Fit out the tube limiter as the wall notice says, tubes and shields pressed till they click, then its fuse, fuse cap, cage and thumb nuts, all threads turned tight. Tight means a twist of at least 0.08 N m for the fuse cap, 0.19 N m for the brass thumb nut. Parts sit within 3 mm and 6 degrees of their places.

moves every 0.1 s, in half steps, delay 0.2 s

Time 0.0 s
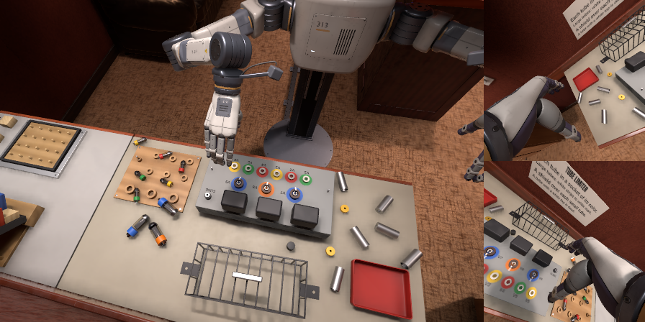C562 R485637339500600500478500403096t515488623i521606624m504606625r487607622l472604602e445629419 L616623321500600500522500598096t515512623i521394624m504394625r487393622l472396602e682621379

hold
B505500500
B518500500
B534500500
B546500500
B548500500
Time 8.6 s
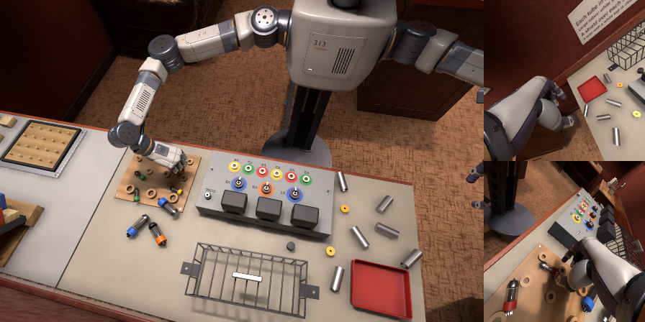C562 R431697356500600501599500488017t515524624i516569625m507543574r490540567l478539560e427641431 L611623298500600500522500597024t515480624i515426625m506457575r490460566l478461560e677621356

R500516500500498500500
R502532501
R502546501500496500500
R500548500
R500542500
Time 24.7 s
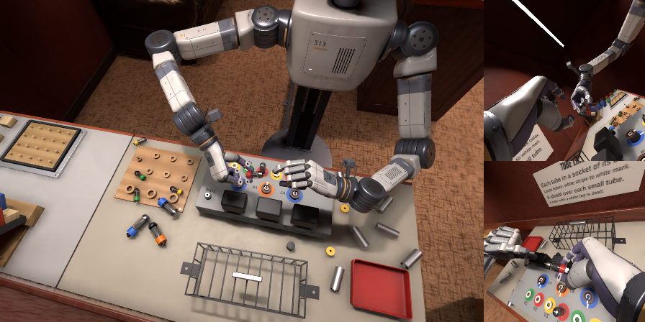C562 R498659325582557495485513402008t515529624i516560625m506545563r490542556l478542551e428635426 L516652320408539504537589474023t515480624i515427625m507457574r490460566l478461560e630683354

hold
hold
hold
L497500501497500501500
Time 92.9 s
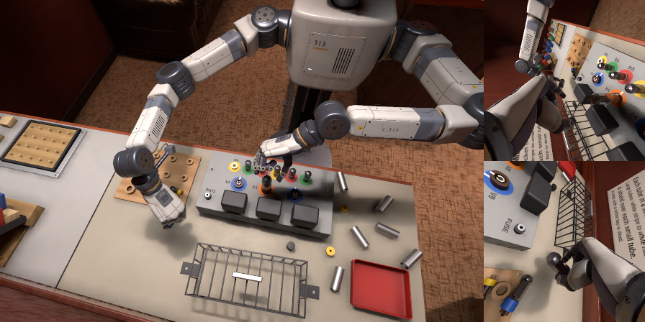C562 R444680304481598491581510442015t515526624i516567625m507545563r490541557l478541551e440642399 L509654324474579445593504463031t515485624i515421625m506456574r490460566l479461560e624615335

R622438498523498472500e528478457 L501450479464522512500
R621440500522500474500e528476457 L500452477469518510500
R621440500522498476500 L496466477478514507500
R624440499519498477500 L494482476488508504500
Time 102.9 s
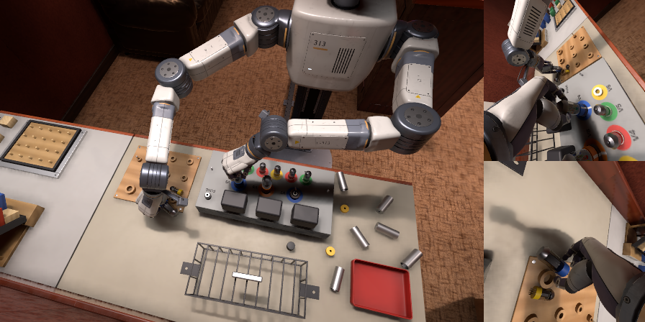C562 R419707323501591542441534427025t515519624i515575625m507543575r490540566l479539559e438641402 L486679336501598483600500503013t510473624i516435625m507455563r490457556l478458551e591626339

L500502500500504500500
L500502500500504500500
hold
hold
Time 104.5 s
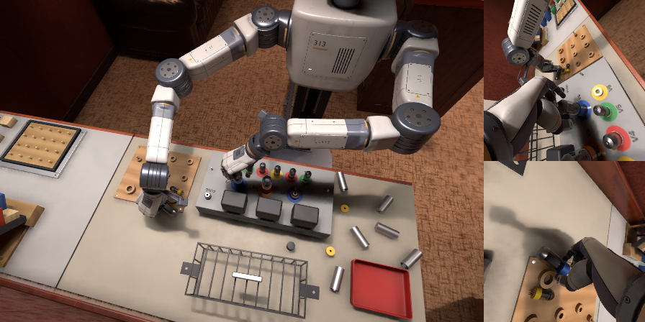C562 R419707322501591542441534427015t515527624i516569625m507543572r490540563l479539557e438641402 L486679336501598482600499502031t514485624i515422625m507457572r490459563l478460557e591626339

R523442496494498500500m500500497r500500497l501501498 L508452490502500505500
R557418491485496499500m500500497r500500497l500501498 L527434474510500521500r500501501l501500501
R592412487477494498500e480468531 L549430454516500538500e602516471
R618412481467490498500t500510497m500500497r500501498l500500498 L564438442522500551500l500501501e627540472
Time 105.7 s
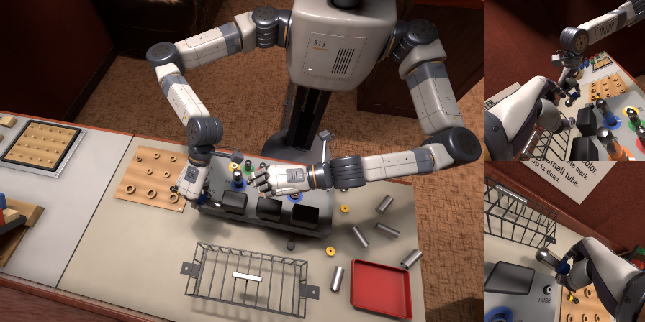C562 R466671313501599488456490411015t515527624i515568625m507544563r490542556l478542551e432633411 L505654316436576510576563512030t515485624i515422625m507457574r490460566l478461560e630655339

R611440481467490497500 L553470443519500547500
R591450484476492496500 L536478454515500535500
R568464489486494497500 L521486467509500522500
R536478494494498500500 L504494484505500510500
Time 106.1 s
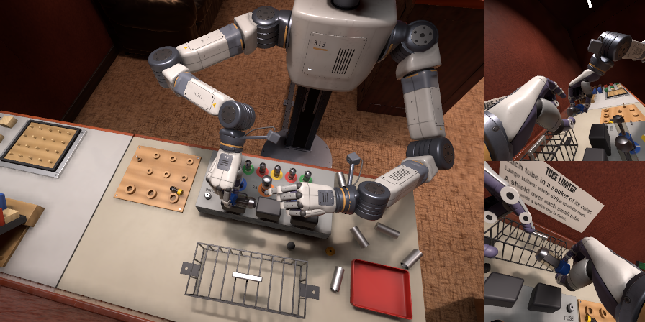C562 R489658309504594465462469413015t515527624i515568625m507545562r490543556l478542551e436634403 L515647305415549519552583522030t515485624i515422625m507457574r490460566l478461560e629672346

hold
hold
hold
hold
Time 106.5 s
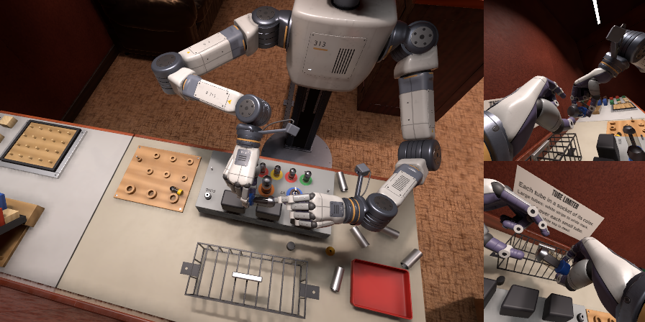C562 R496654307505592461463465414015t515527624i515568625m507545562r490543556l478542551e438633400 L516646302411542520546585525030t515485624i515422625m507457574r490460566l478461560e627674347

hold
hold
R498502499
hold
R500502500
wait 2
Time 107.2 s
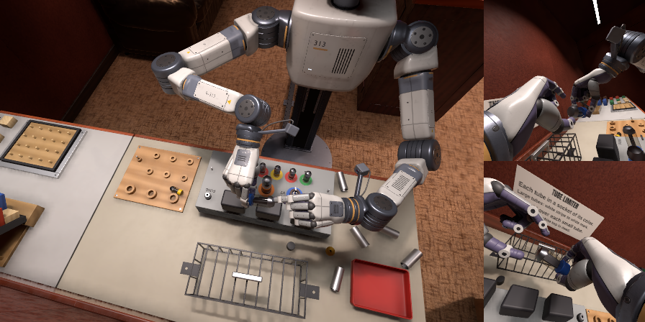C562 R495655307505592461463466414015t515527624i515568625m507545562r490543556l478542551e438634400 L516646302411542520546585525030t515485624i515422625m507457574r490460566l478461560e627674347

R507500505508494495500e497488503 L509496505489506500500
R516498510517486487500 L517490513474514501500e499492496
R521496512531478479500 L524486517459522502500e495484492
R525496513539472474500 L525484520450526503500
R523500513543470471500 L525486520445530503500
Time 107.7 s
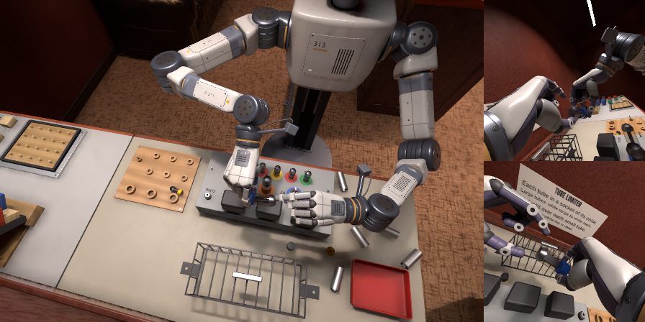C562 R497655309512594468467474409015t515526624i515568625m507545562r490543556l478542551e437631401 L518645304412544520547587513030t515485624i515422625m507457574r490460566l478461560e627673346

R522500510543470471500 L523486519444530503500
R523500508543468471500 L521486518442530502500
R523500508544468472500 L521486518442530502500
R523502508545468470500 L522488516442530502500e487454478
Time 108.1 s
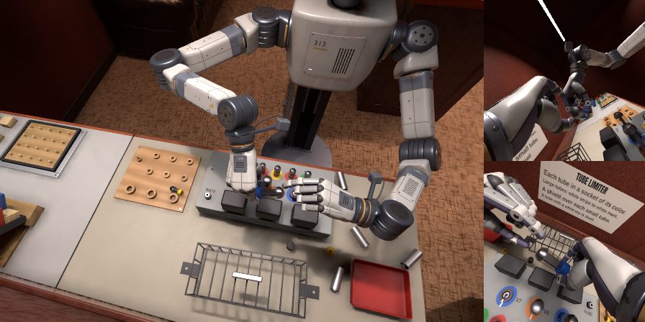C562 R503655312532595499483505402015t515527624i515568625m507545562r490543556l478542551e439630398 L523642307415549520544586473030t515485624i515422625m507457574r490460566l478461560e623668343

R524502509545468470500 L521488518444530501500e490452479
R526504510543468469500 L521488518444530503500e492454480
R526504511543468471500 L522488521444530503500
R527504512542470473500 L524488522446528502500
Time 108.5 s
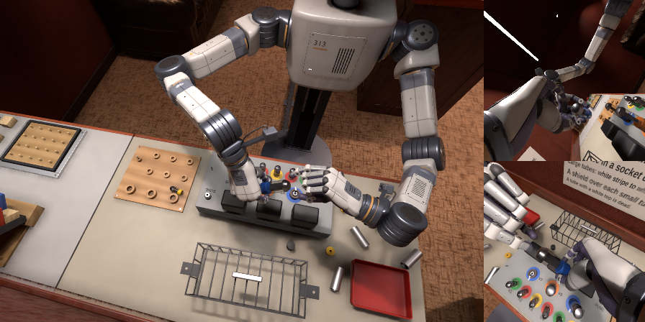C562 R508654315546582534508534406015t515527624i515568625m507545562r490543556l478542551e445631390 L527640311418555516534569436030t515485624i515422625m507457574r490460566l478461560e621659340

R527502512537474475500 L523486523451526501500
R526504511530478481500 L518494521463520501500
R519504511522484487500 L508502520477514500500
R512502507 L502504513489506500500
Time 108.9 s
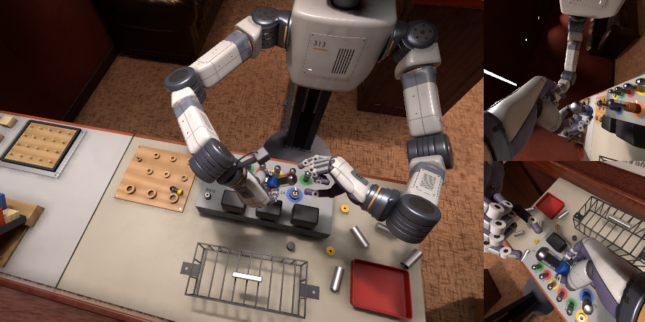C562 R513654318550561562532553422015t515527624i515568625m507545562r490543556l478542551e453635382 L531638315419558511519542411030t515485624i515422625m507457574r490460566l478461560e621654338

R506500502505498498500
L499500502500500500500
R500500500500500500500 L500500500
R500500500
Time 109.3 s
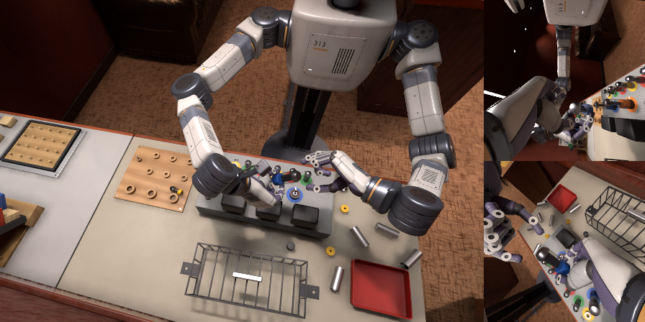C562 R515655320549554569538558428015t515527624i515568625m507545562r490543556l478542551e456635380 L532639317420559510515535408030t515485624i515422625m507457574r490460566l478461560e621654338

hold
hold
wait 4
L482516504501502496500t501495500i500505500
L466530507504504495500
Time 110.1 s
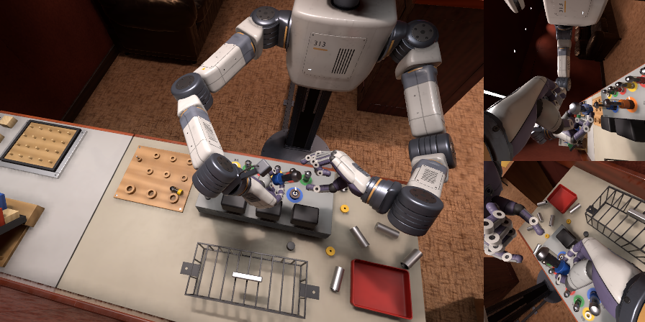C562 R515655320549554569538557428015t515527624i515568625m507545562r490543556l478542551e455635380 L532639317420559510515536408030t515485624i515422625m507457574r490460566l478461560e621654338

L458536510i500504500
L468530507t500497500i500504500
L483518505t500497500i500504500
R502498501 L496508501500500500500i500504500
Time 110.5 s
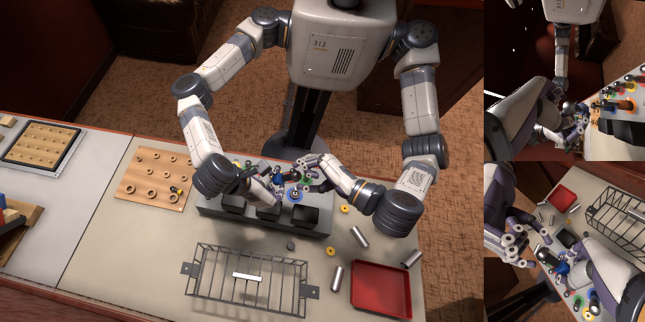C562 R515655320549554569538557428015t515527624i515568625m507545562r490543556l478542551e455635380 L525644318421560513514537408022t515480624i515427625m507457574r490460566l478461560e616656338

Lt500497500i500504500
Lt500497500i500504500
Lt500497500i500504500
Lt500497500i499500500
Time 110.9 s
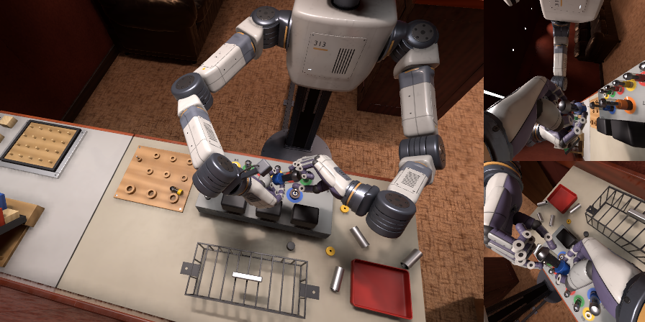C562 R515654320549554569538557428015t515527624i515568625m507545562r490543556l478542551e455635380 L525645318421560513514537408017t515477624i515432625m507457574r490460566l478461560e616656339

Lt500499500i500503499
Lt500495499i501507498m500500498r500500498l501500498
Lt501491498i502512497m500500497r500500497
Rt501505499i501494499 Lt500490498m500500497r500500497l501499497
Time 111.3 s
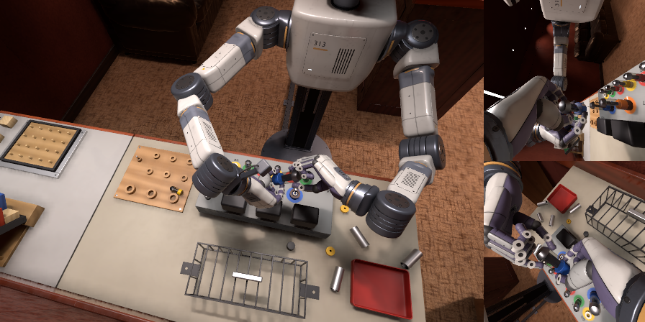C562 R515654320549554569538557428015t515527624i515568625m507545562r490543556l478542551e455635380 L525645318421560513514537408015t515476624i515433625m507457574r490460565l479461559e616656339

Rt499500500i500499500 Lt500489498m500500497r500500497
Rt500498500i500502500 Lm500500497r500500497l501500498
Rt500496500i500504500 Lm500500497r500500497l500500498
Rt500493500i500507500m500499503r500499502l500499501 Lt501490498m500500497r500500497l500500498
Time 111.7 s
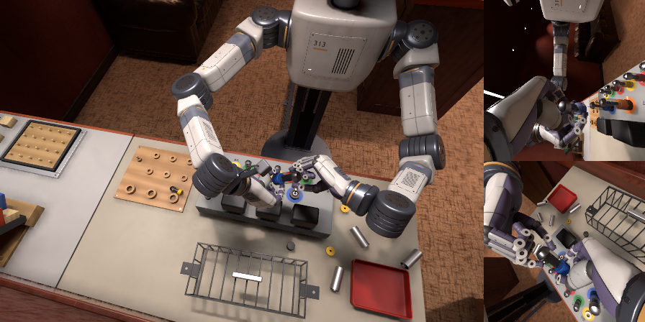C562 R515654320549554569538557428017t515525624i515570626m507545562r490543556l478542551e455635380 L525645318421560513514537408014t515475624i516434625m507457570r490460561l479460556e616656339

Ri500505500m500499506r500496504l500500503
Rr500499505l500499504 Lm500500497r500499498l500499498
Rm500500506r500499503l501497504
R494496493m499500506r500501504l501498504
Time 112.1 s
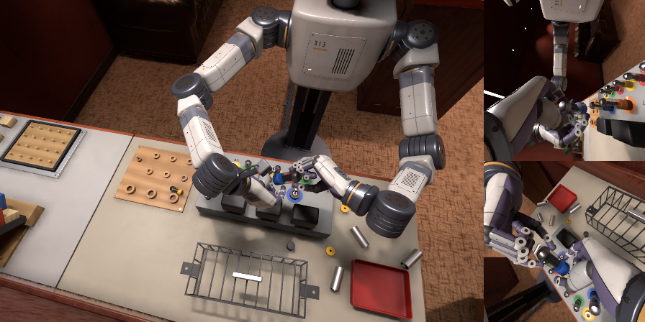C562 R515654320549554569538557428026t515519624i515576626m507544567r490541559l478541554e455635380 L525645318421560513514537408014t515475624i516434625m507457566r491460559l479460553e616656339

R482486480i500499500m499499505r500500504l501499504 Lm500499498r499499498l500499498
R467478473493504506500 L503506503501494496500
R452474474483510517500m500500501r500500502 L507520509503484486500e533508502
R447478487474516529500 L510532514505470474500m500499499r500498499
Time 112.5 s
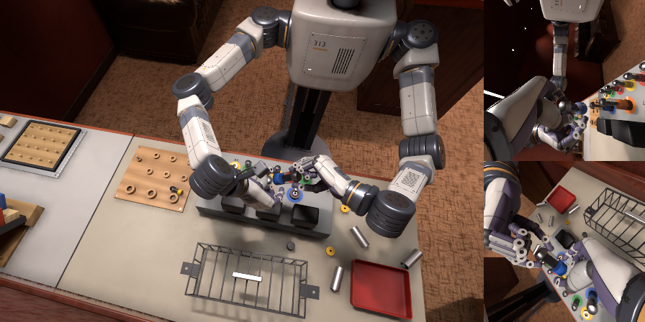C562 R512652317549555568537557427026t515518624i515576626m506543574r490541564l479539559e457633379 L525646318422561512515537408015t515475624i516434625m507456563r490459556l478459551e616656339

R447482500468518535500r500499501 L510536519507460464500
R454490511467518537500r500499501 L510538521506452460500
R457494514469516533500 L508536518507450458500
R464496512475514527500 L507536515509448457500
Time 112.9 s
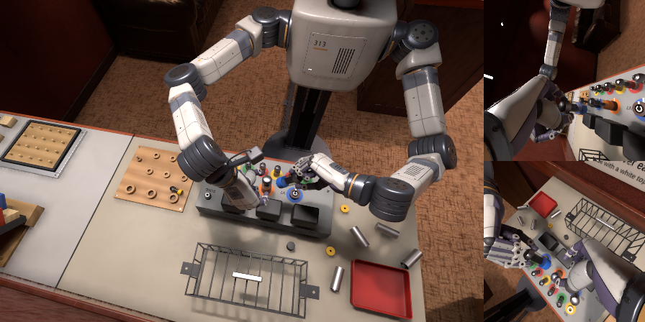C562 R502650315542576551518548414026t515518624i515576626m506543574r490540566l479539559e449628385 L527653321435576497544534417015t515475624i516434625m507455563r490457556l478459551e627658339

R469498510482510519500e472484535 L506534513509448457500
R476500508489506513500 L506536513509446457500e524462492
Re488492515 L506538513509448457500
L506538513509450458500
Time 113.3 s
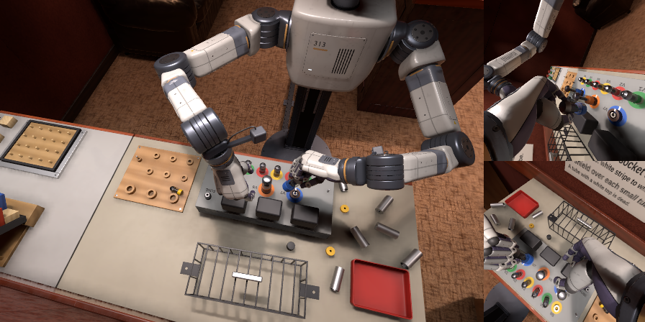C562 R495650317533587537505537407026t515518624i515576626m506543574r490540566l479539559e443625392 L529661323463591484577521439015t515475624i516434625m507455563r490457556l478459551e633654339

L506546513508454460500
L505546508507464470500
L503542503504478482500
L503532503
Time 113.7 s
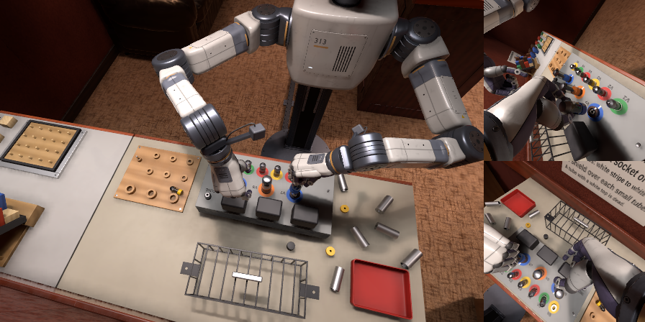C562 R495650317532588536504537407026t515518624i515576626m506543574r490540566l479539559e443625393 L532669325492598482594501466015t515475624i516434625m507455563r490457556l478459551e633647337

L502516501
L500504500500500500500
L500500500
hold
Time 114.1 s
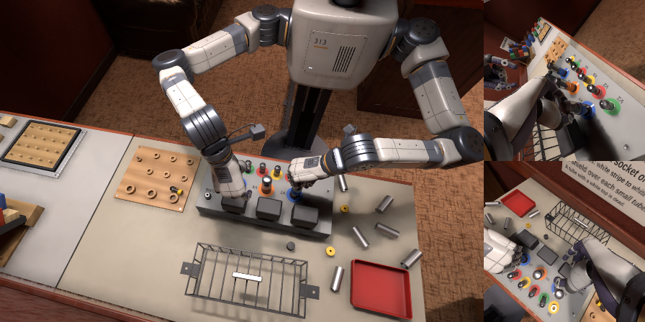C562 R495650317532587536504537407026t515518624i515576626m506543574r490540566l479539559e443625393 L532673325496598483595499470015t515475624i516434625m507455563r490457556l478459551e633648338

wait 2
L498500499498500499500
hold
L496504499499500497500
L498508499
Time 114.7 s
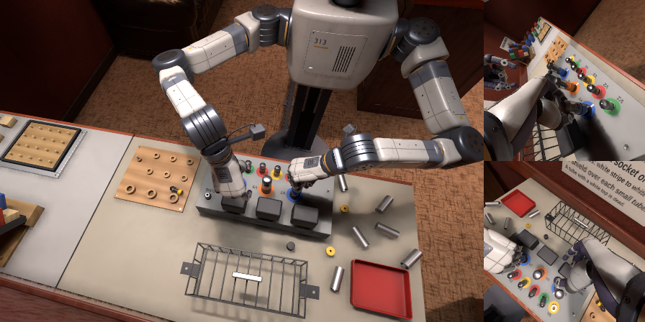C562 R495650317532587536504537407026t515518624i515576626m506543574r490540566l479539559e443625393 L532673325496598482595498470015t515475624i516434625m507455563r490457556l478459551e633648338

L500512500
L500512500
L500508500
hold
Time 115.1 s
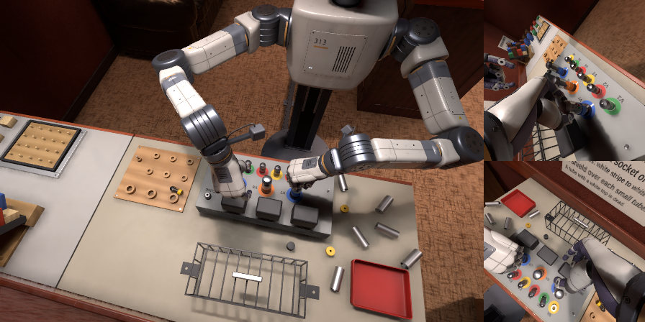C562 R495650317532587536504537407026t515518624i515576626m506543574r490540566l479539559e443625393 L532675325497598482595497470015t515475624i516434625m507455563r490457556l478459551e632648338

L500504500
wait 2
Lt502479494i502519494m500500501r500500501l500500501
L502506501t504466487i505531487m500501502
L502514501t505461482i507536482m500500501
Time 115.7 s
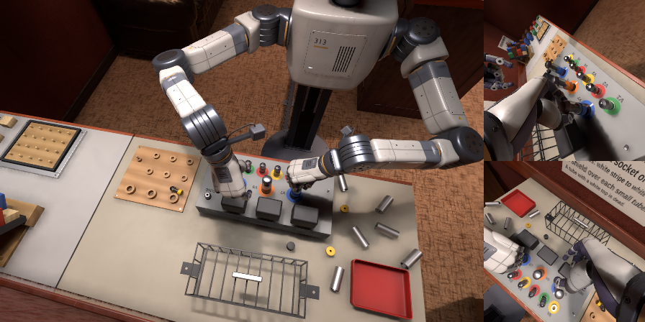C562 R495650317532587536504537407026t515518624i515576626m506543574r490540566l479539559e443625393 L532675325497598482595497470015t515475624i516434625m507455563r490457556l478459551e632648338

L502522501t505460482i507538481
L500526500i508538481m500499499
L501530498t505462483r500500499l500500499
L501536498
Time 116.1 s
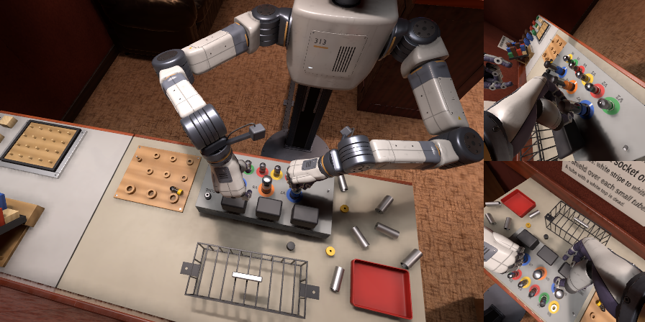C562 R495650317532587536504537407026t515518624i515576626m506543574r490540566l479539559e443625393 L532676325497598481595498470013t515473624i516434625m507455564r490457557l478458552e633650338

L501540498
L501534498
hold
L501522498
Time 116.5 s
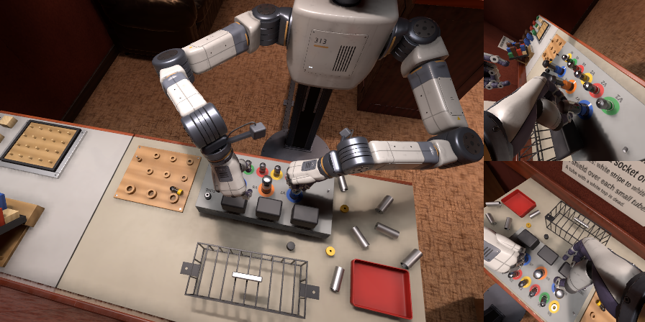C562 R495649317532588536504536407026t515518624i515576626m506543574r490540566l479539559e443625393 L532678325496598481595498470013t513473623i515435625m507455563r490457556l478458551e633651338

L501512496
L501510496
L501510498
hold
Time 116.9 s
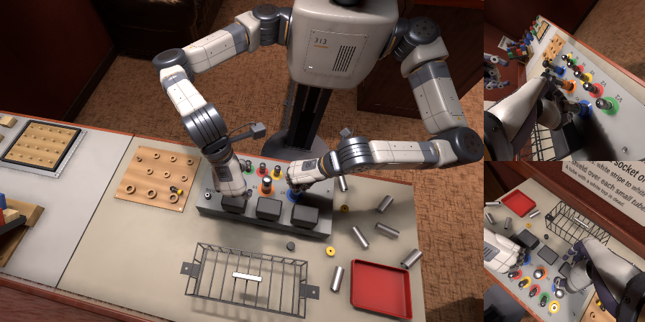C562 R495650317532588536504537407026t515518624i515576626m506543574r490540566l479539559e443625393 L532678325496598481595498470013t514473624i515435625m507455563r490457556l478458551e633650338

hold
hold
L499500497500500500500
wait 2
L500502500t504461483
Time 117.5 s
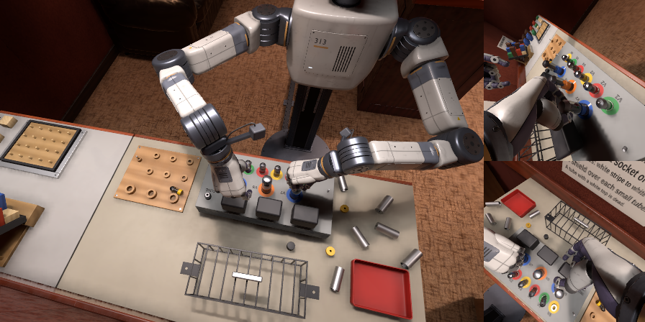C562 R495650317532587536504537407026t515518624i515576626m506543574r490540566l479539559e443625393 L532678325496598482595498470014t515473624i515435625m507455563r490457556l478458551e633650338

hold
Rt500507500i500492500 Lt502471490i505528489
Rt500512500i500487500 Lt501491498i501509498
Rt500511500i501486500 Lt501501500i500499500
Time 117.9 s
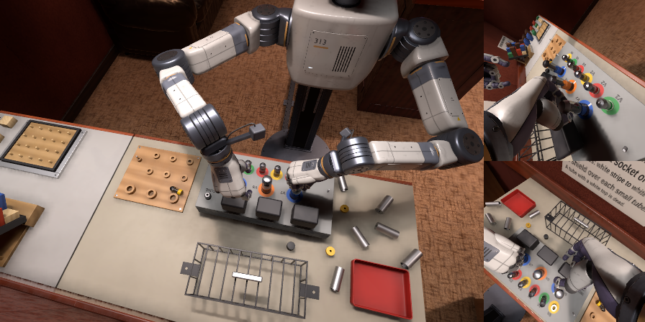C562 R495650317532587536504537407024t515520624i515574626m506543574r490540566l479539559e443625393 L532678325496598482595498470014t514474624i515435625m507455563r490457556l478458551e633650338

Rt500511500i501493499 Lt501503500i499497500
Rt500501500i500497499 Lt501505500i500495500m500500501r500500501
Rt500503499i500494499m500500499r500500499 Lt501512500i500487500m500501505r500503503l500501501
Rt500503500i500497500m500500501r500500501 Lt500509500i500490500m500500506r500502506l501502505
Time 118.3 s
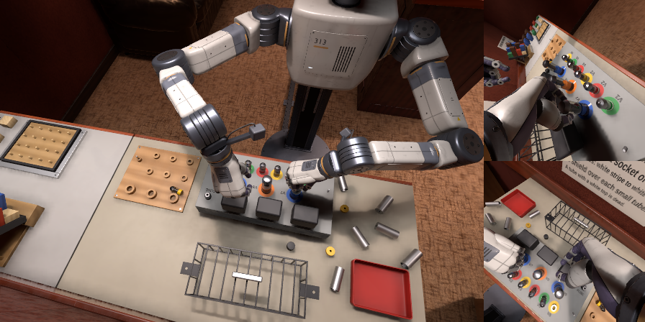C562 R495650317532587536504537407005t515533624i516561625m506544574r490540566l479539559e443625393 L532678325497598482595498470019t515477624i515431625m507455563r490457556l478458551e633650338

Rt500504499i500498499m501500500r499500500 Lt500505500i500495500m500500506r500501504l501501504
Rt500502500i500500501m500500501r500500501 Lt500500501m499501505r500500503l501501503
Rt500501500i500498500m500500499r500500499 Lt500499500m499501504r500500502l501501505
Rt500505498i501493498m500500498r500501498l500501498 Lt500499500m500501503r500500502
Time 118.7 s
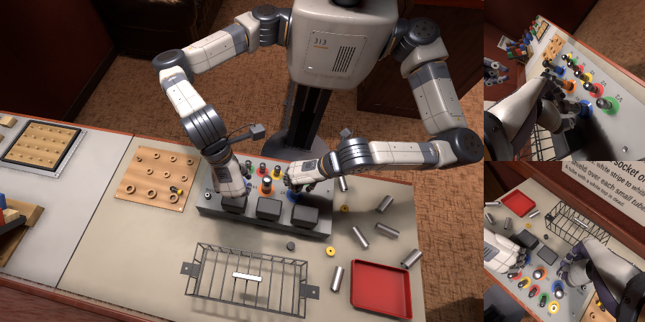C562 R495650317532587536504537407000t515536624i516558625m507544574r490540566l479539559e443625393 L532678325497598482595498470032t515486624i515422625m506456571r490459561l478460555e633650338

Rt500501500i500498499m499500500r500501500l500501500 Lr500500502l500500503
R496504501499502502500t500499501i500503501m500500501r500500501l500500501 L500498500m500500501r500500502
R476516506498504506500i499505502 L500488500r500500502
R454534515495506509500 L500476500r500500502
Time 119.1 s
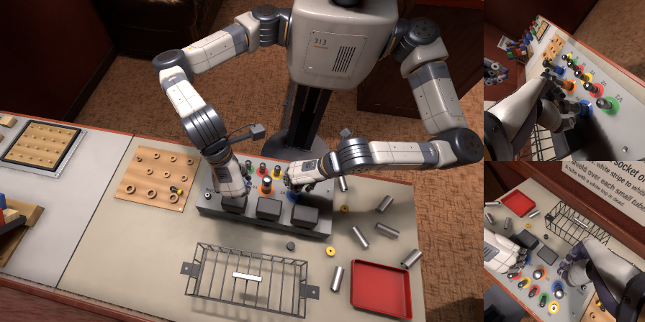C562 R495650317532588536504537407000t515537624i516555625m506544574r490541566l479540559e443625393 L532678325497598482595498470031t515485624i515422625m506456574r490460564l479461559e633650338

R427552524490510516500 L500454500
R410566531487514523500 L499438502
R400572534484518532500 L500430500
R400574536483518536500 L500438500
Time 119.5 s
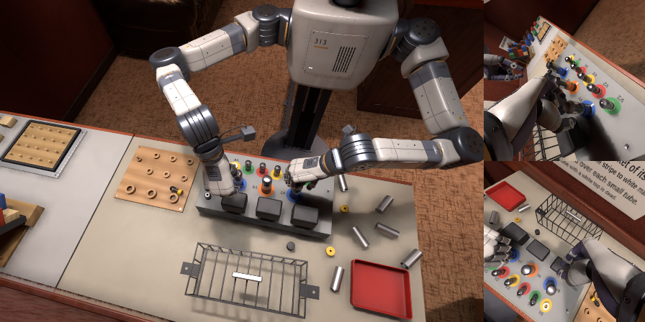C562 R482658320526592529495531405000t515536624i516558626m506544574r490540566l479539560e437628402 L532670325496598482595498470031t515485624i515422625m506456574r490460566l479461559e632647337

R402572534480520537500 L500452500
R400574534479522539500e471514579 L500466500
R403574533479522539500e477512575 L500482500
R402576534479522539500e480510573
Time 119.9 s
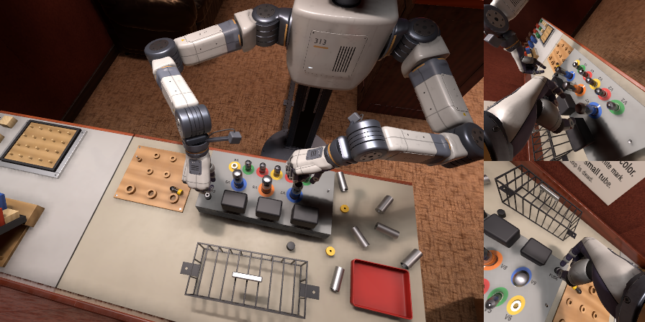C562 R463673326505599515477516404000t515536624i516558626m506544574r490540566l479539560e430631417 L532660325496598482595498470031t515485624i515422625m506456574r490460566l479461559e630642336

R403578533480520537500
R404576531481518534500 L500502500
R409570528483516530500
R418566527487514525500
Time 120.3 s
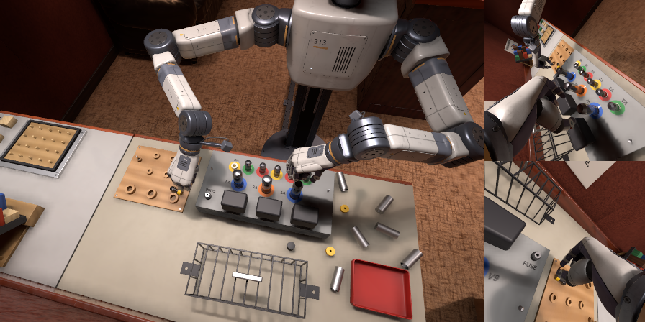C562 R443687332483598503462496407000t515536624i516558626m506544574r490540566l479539560e427634430 L532660325496598482595498470031t515485624i515422625m506456574r490460566l479461559e630641336

R439556520492508516500
R459544513497504509500
R481526506499502504500
hold
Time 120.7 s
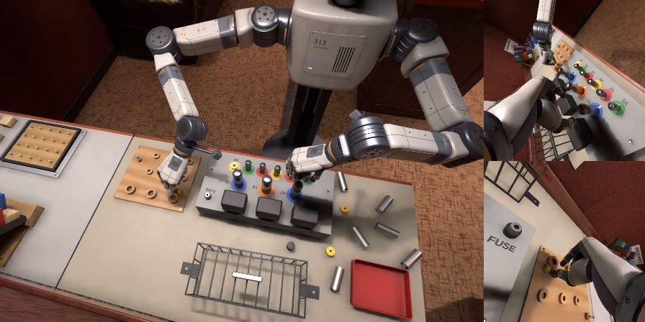C562 R430698336471596498458485411000t515536624i516558626m506544574r490540566l479539560e426637436 L532659325496598482595498470031t515485624i515422625m506456574r490460566l479461559e630641336

hold
hold
hold
R501512498
R501524498
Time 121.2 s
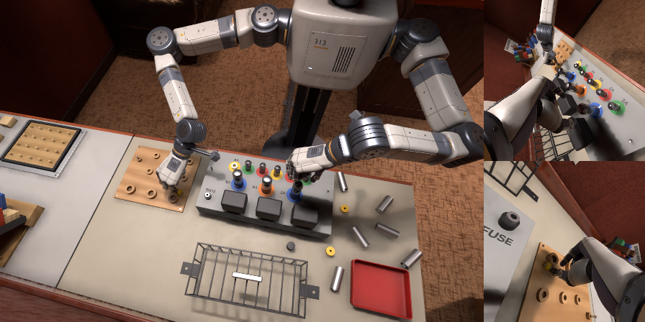C562 R429699336470595498457485411000t515536624i516558626m506544574r490540566l479539560e426637436 L532660325497598482595498470031t515485624i515422625m506456574r490460566l479461559e630641336

R501530498499500502500
R498524499
R500516500
R502510501
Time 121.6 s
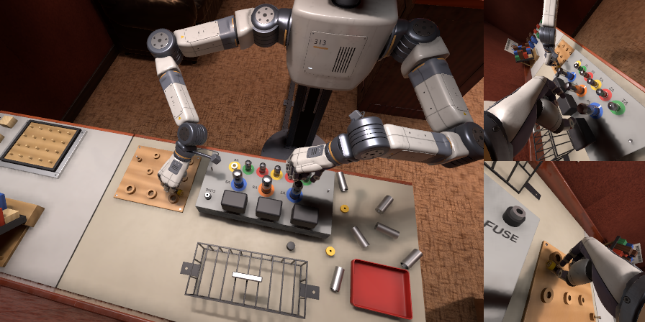C562 R429704336470595498457484411000t515536624i516558626m506544574r490540566l479539560e427639435 L532660325497598482595498470031t515485624i515422625m506456574r490460566l479461559e630641336

R508504496
R515502495
R522502493
R526500493
